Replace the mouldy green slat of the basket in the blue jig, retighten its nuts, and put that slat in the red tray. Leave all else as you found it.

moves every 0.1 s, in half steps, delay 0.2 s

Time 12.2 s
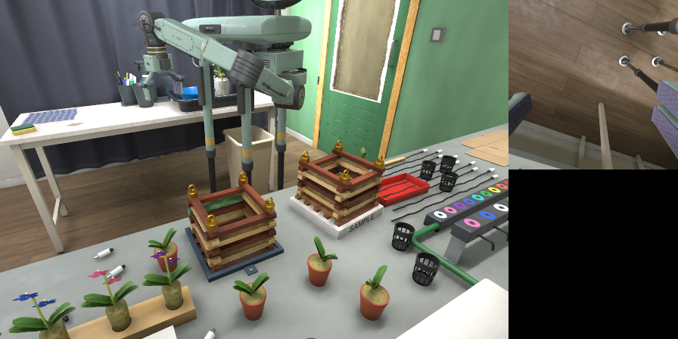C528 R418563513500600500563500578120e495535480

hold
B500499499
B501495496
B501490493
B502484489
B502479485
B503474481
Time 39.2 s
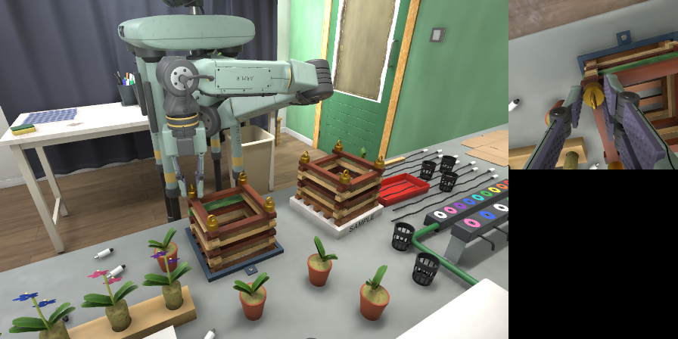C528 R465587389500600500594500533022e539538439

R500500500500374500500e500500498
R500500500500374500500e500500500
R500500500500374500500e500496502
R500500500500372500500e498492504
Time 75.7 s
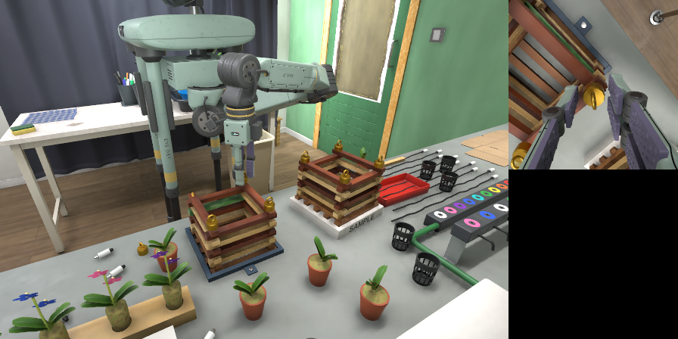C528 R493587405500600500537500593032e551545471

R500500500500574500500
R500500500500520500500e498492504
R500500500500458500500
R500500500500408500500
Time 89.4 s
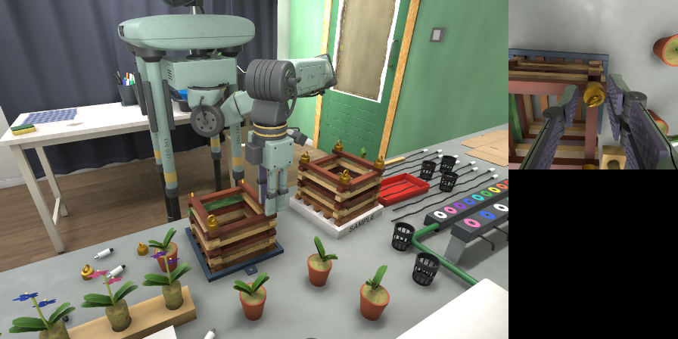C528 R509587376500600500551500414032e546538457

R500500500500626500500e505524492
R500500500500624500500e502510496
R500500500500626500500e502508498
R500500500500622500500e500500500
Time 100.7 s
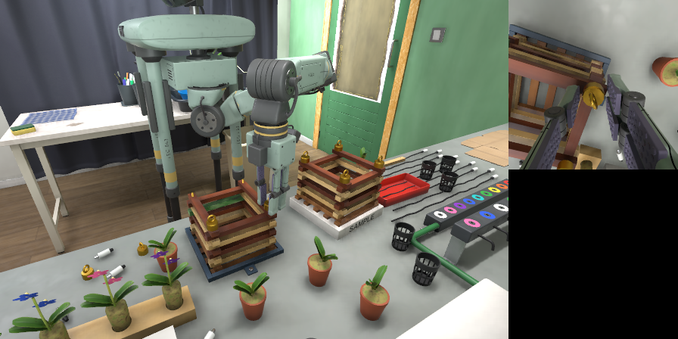C528 R509587376500600500572500431029e545535458

R500500500500550500500
R500500500500598500500e513538487
R500500500500626500500
R500500500500626500500
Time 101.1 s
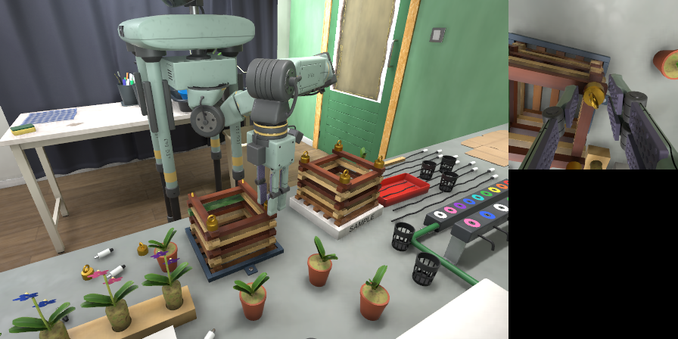C528 R509587376500600500557500418032e545536458

R500500500500626498500
R500500500500626498500e504516494
R500500500500628500500
R502500500500628500500e500498502
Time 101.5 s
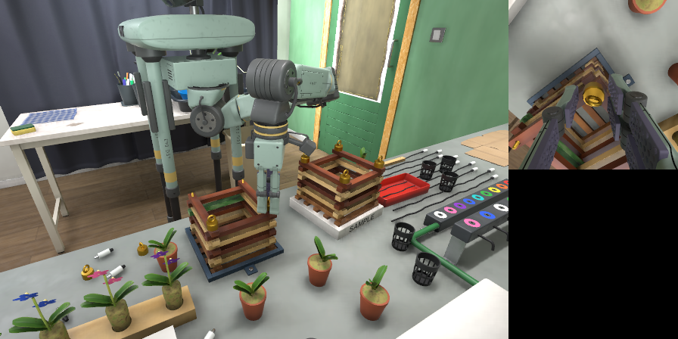C528 R509587376500600500484500401032e548545455

R500502500500624500500
R500500500500626500500e498490504
R500500500500626500500
R502500500500624500500e498494502
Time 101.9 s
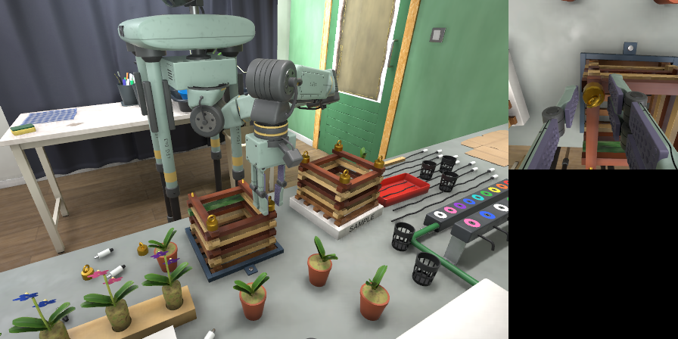C528 R509587376500600500408500461032e548546455

R500500500500624500500e500500500
R500500500500624500500e498492502
R498500500500624500500e500500500
R500500500500626500500e500502498
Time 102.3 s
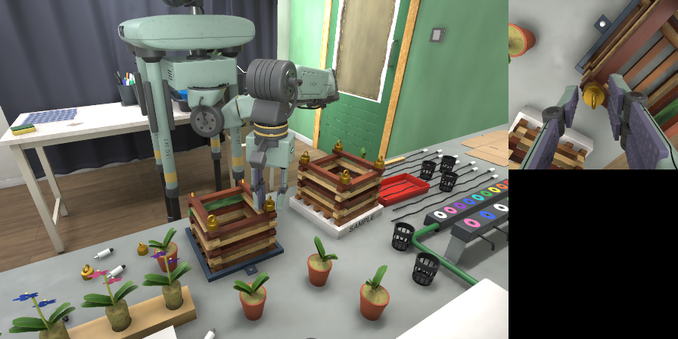C528 R509587376500600500411500546032e548546455

R500500498500626500500e500500500
R500500498500628500500e500500500
R500500500500624500500e500496502
R500500500500626500500
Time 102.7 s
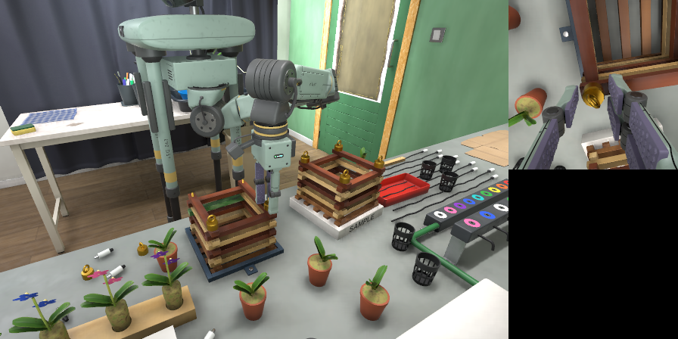C528 R509587376500600500469500595032e548546454

R500500500500624500500e500498502
R498500500500626500500e500502500
R500498502500628500500e496488504
R500500500500624500500e502506500
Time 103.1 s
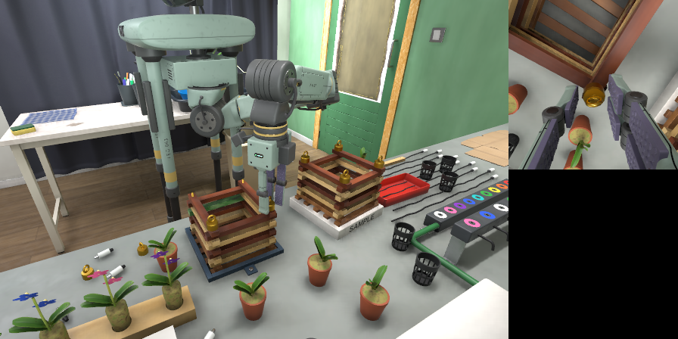C528 R509587376500600500562500578032e548546454

R502500500500626500500
R498500500500618500486
R500502500500574500500
R498500500500524500500
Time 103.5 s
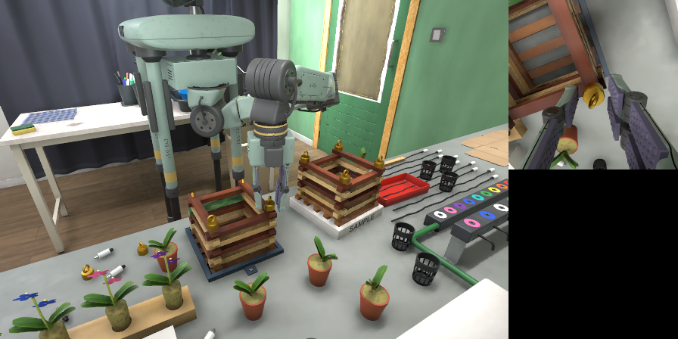C528 R509587376500600500600500502032e549548454

R500500500500458500500
R500500500500406500500e493464513
R500500500500380500500
R500500500502376500500
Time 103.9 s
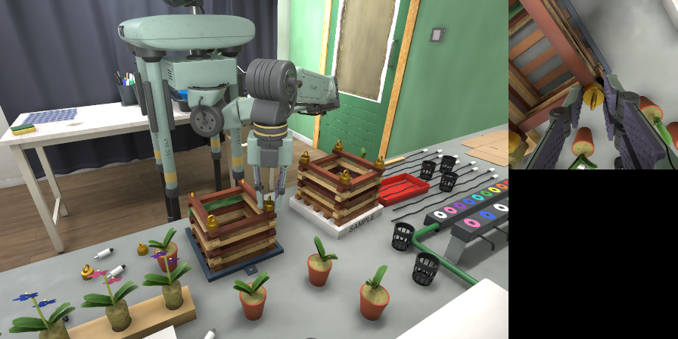C528 R509587376500600500600500491022e549550453

R500500500502376500500
R500500500500374500500
R500500500500376500500e493474509
R500500500500374500500e494482504
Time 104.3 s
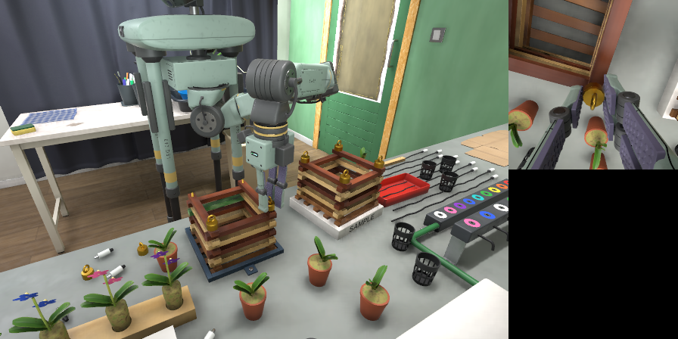C528 R509587376500600500564500577022e547541456

R500498500500376500500e498496498
R500498500500374500500e498496500
R500498500500374500500e502506498
R502500500500374500500e498496500
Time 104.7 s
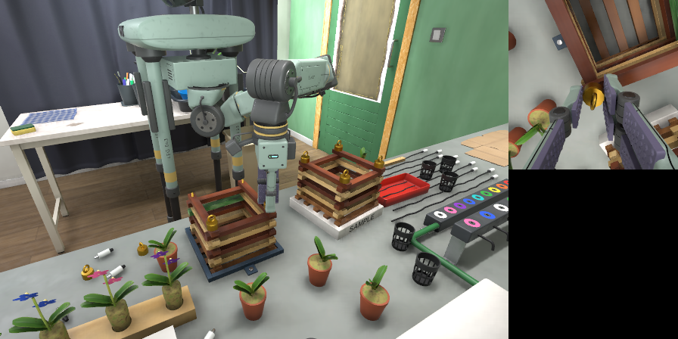C528 R509587376500600500481500598022e546537457

R500500500500376500500e500502498
R500498500500374500500e496490502
R500500500500374500500e502504500
R500500502500374500500e500500500
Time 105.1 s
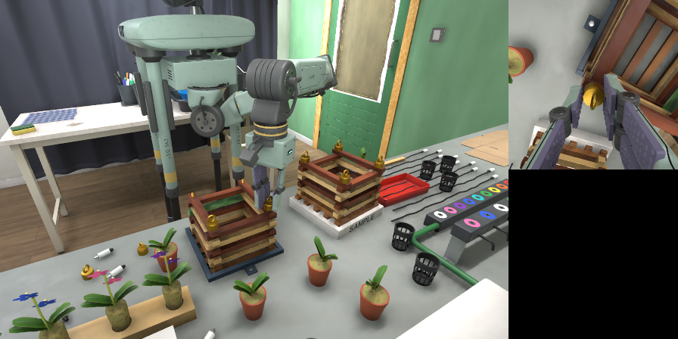C528 R509587376500600500412500548022e546537457

R500500500500376500500e502504498
R500498502500374500500e498494502
R500500500500374500500e500500500
R500500500500374500500e500502498
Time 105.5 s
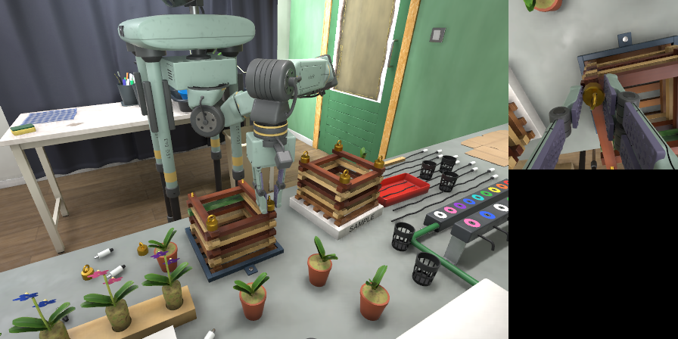C528 R509587376500600500407500463022e546537457

R500500500500374500500e500500500
R500500500500374500500e500500500
R500498500500372500500e498496502
R500498500500376500500e500500500
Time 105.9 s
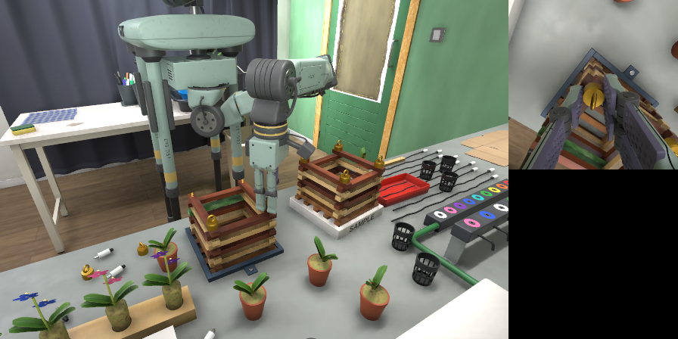C528 R509587376500600500470500405022e546537457

R500498500500376500500e498494502
R500500500500380500510
R500500500500424500500
R500500500500470500500
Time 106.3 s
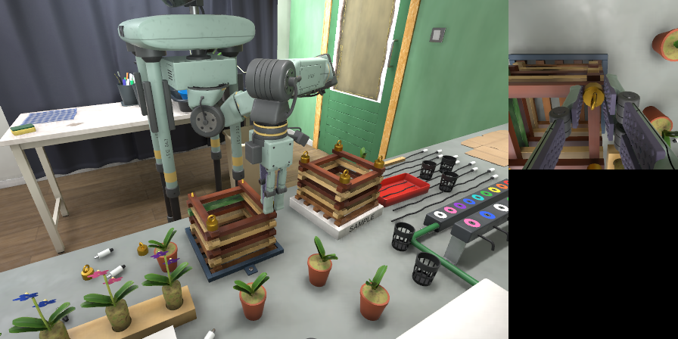C528 R509587376500600500555500417022e546537458

hold
hold
hold
R500498500500548500500
R500500500500594500500e517544489
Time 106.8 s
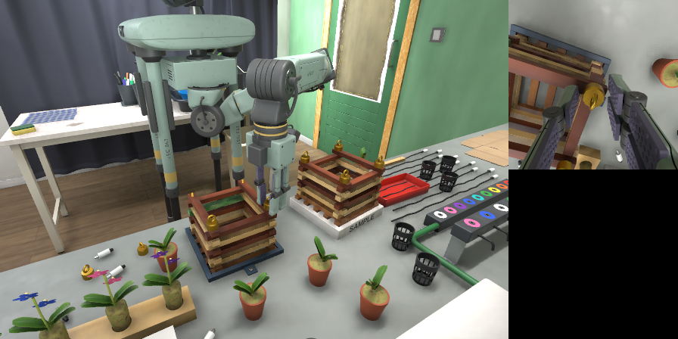C528 R509587376500600500573500431032e544533459

R500500500500616500500
R500502500500620500500
R500500500500622500500
R500500500500622500500
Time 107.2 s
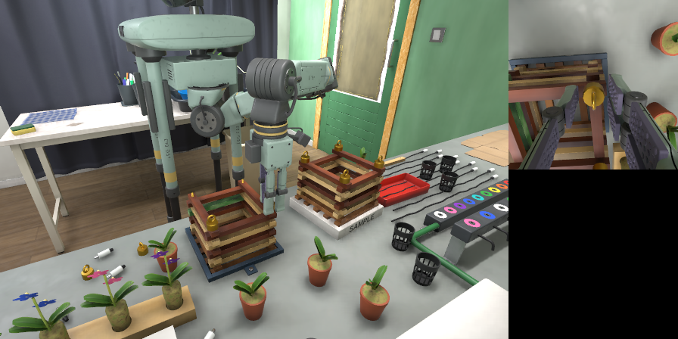C528 R509587376500600500530500405032e547540457

R500500500500618500500e502508496
R500500500500618500500
R500500500500618500500e498492502
R500502498500620500500
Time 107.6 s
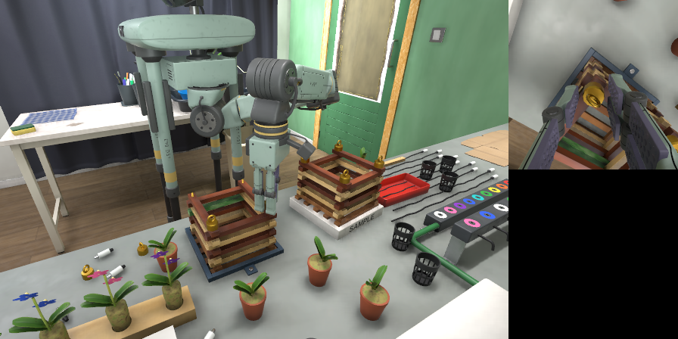C528 R509587376500600500447500415032e548546455

R502500500500620500500e498492502
R500500500500620500500e500500500
R500500500500618500500e500498502
R500500500500618500500e500500500
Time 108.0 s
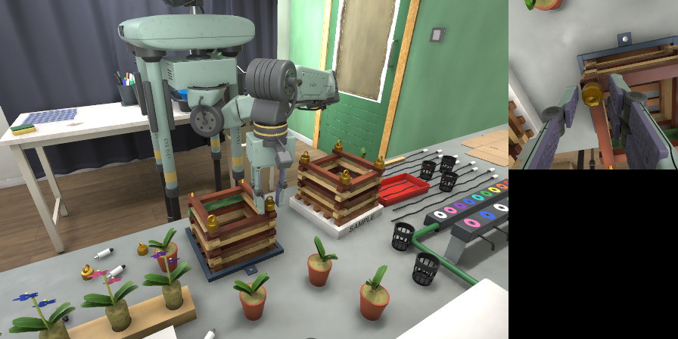C528 R509587376500600500401500483032e548546454

R500500500500618500500e502506500
R500500500500622500500e500498502
R500500498500622500500e500500500
R500500498500620500500e498490504
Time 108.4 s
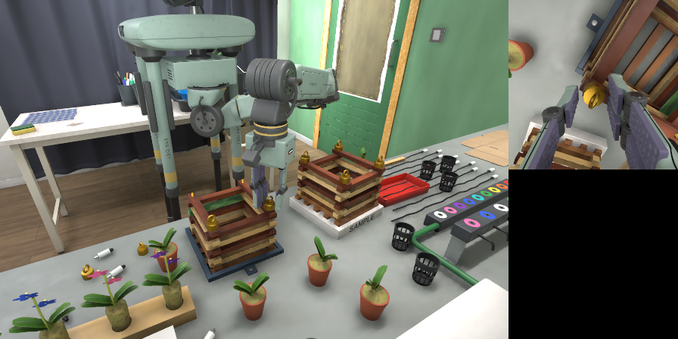C528 R509587376500600500420500561032e548546454

R500500500500618502500
R500500500500610500486e498492504
R500500500500572500500e496484506
R500498500500520500500
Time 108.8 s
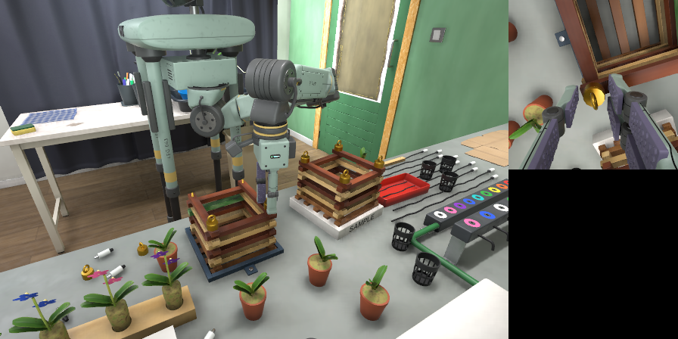C528 R509587376500600500493500600032e548546454

R500500500500458500500
R500500500500410500500
R500500500500386500500
R500500500500382500500e491472509
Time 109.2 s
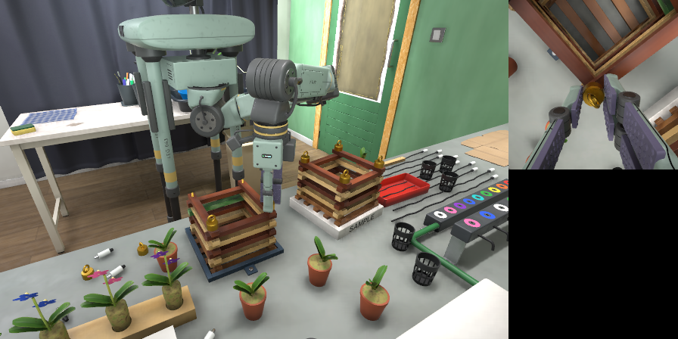C528 R509587376500600500521500598022e547543455

R500500500500382500500e494486504
R500500500500380500500e500500502
R500500500500378500500e500498502
R500500500500380500500e502502500
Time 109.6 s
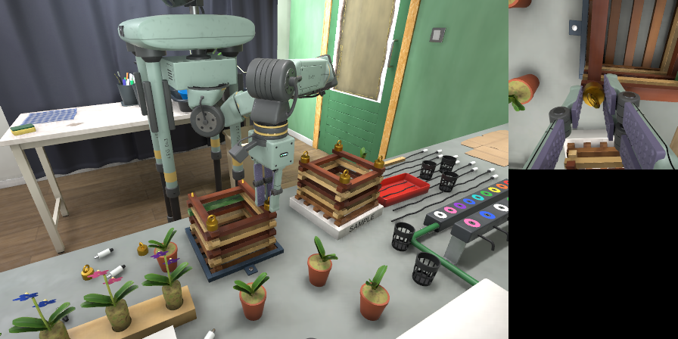C528 R509587376500600500438500579022e546537457

R500500500500380500500e500498502
R500500500500382500500e500502500
R500500500500382500500e498496502
R500500500500378500500e500502500
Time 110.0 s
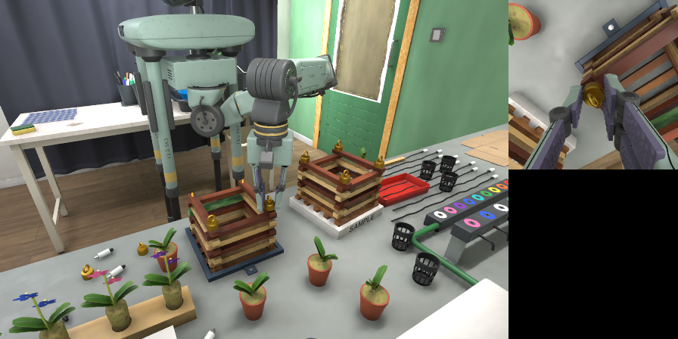C528 R509587376500600500400500505022e546537457

R500500500500380500500e500498500
R500500500500380500500e504510498
R500500500500382500500e500498500
R500500500500380500500e500502498
